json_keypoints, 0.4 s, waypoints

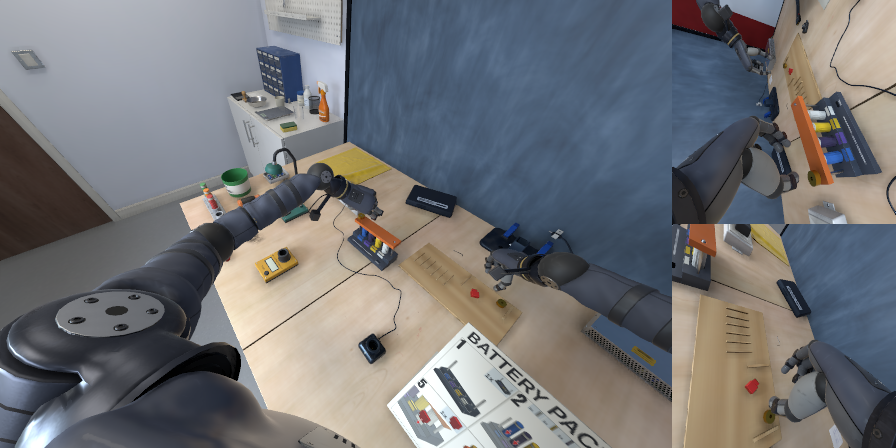R 633 -185 117, 5 -11 -99, 89 46 0, 24, tips 15 20 125, 15 74 125, 6 44 74, -10 40 66, -21 39 59. L 662 219 167, 60 -1 -80, 2 100 0, 39, tips 15 -20 124, 24 -74 126, 6 -74 125, -10 -41 66, -22 -39 59. Base. Head 29 46. Camera 121 38 686, 61 33 -72, 48 -88 0
{"right": {"points": [626.2, -171.3, 235.8, 612.8, -194.8, 116.8, 652.3, -174.4, 116.6], "thumb": [15.0, 19.6, 124.6], "index": [15.2, 74.1, 125.4], "middle": [6.4, 43.8, 74.3], "ring": [-9.7, 40.0, 66.3], "little": [-21.3, 38.9, 59.5]}, "left": {"points": [590.5, 220.0, 263.2, 662.5, 248.1, 166.8, 661.5, 189.3, 166.9], "thumb": [15.4, -20.4, 124.1], "index": [24.0, -74.0, 125.7], "middle": [6.2, -74.3, 125.4], "ring": [-9.9, -40.6, 65.8], "little": [-21.5, -38.9, 59.0]}, "base": [0.0, 0.0, 0.000], "head": [0.498, 0.798]}

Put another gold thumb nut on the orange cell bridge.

{"right": {"points": [639.3, -250.9, 211.1, 616.6, -257.5, 91.4, 659.5, -245.3, 90.9], "thumb": [15.8, 19.3, 124.8], "index": [15.2, 73.7, 125.4], "middle": [6.3, 43.7, 74.6], "ring": [-9.7, 40.1, 66.4], "little": [-21.4, 39.0, 60.2]}, "left": {"points": [574.7, 237.7, 256.4, 664.5, 241.6, 171.6, 647.4, 184.6, 171.7], "thumb": [15.2, -20.0, 124.5], "index": [24.0, -74.1, 125.7], "little": [-21.3, -39.0, 59.1]}}
